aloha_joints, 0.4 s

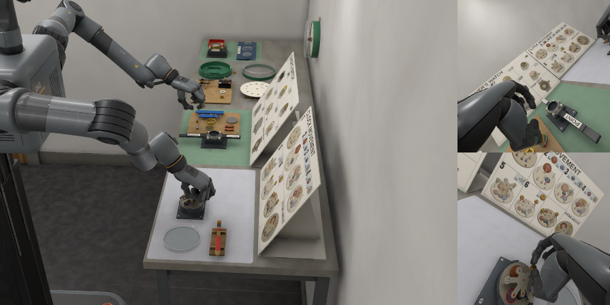R joints 91 33 -122 106 39 -61 132, 539 -12 49, -1 1 -100, 98 -21 -1, 0, tips 16 34 106, 25 57 109, 6 44 65, -13 41 58. L joints -31 90 -11 108 37 10 37, 490 451 114, 35 -13 -93, -87 31 -37, 9, tips 17 -28 107, 26 -64 109, 6 -43 74, -13 -40 66. Torso joints 762. Base. Camera 684 -1331 1092, -3 84 -55, 100 4 1
[-0.533, 1.573, -0.190, 1.881, 0.646, 0.170, 0.650, 0.10, 0.017, -0.028, 0.107, 0.026, -0.064, 0.109, 0.006, -0.043, 0.074, -0.013, -0.040, 0.066, 1.590, 0.569, -2.123, 1.858, 0.682, -1.065, 2.310, 0.00, 0.016, 0.034, 0.106, 0.025, 0.057, 0.109, 0.006, 0.044, 0.065, -0.013, 0.041, 0.058, 0.762, 0.000, 0.000, 0.000]

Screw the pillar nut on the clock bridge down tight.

[-0.543, 1.569, -0.180, 1.886, 0.644, 0.167, 0.647, 0.10, 0.017, -0.028, 0.107, 0.025, -0.064, 0.109, 0.006, -0.044, 0.074, -0.013, -0.040, 0.066, 1.511, 0.377, -1.926, 1.640, 1.142, -1.483, 2.688, 0.00, 0.019, 0.046, 0.101, 0.024, 0.043, 0.100, 0.006, 0.045, 0.064, -0.013, 0.042, 0.057, 0.763, 0.000, 0.000, 0.000]
